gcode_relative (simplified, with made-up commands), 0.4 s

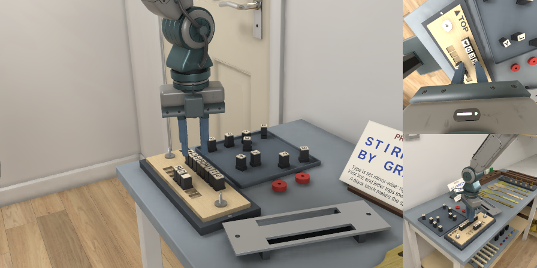R 523 23 78, -1 0 -100, 97 -23 -1, 24. Base. Camera 283 -721 440, 30 87 -39, 94 -34 -5

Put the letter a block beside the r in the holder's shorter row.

G91 G1 X63.5 Y9.3 Z-0.6 A-0.5 B0.1 C-33.1 S24.4
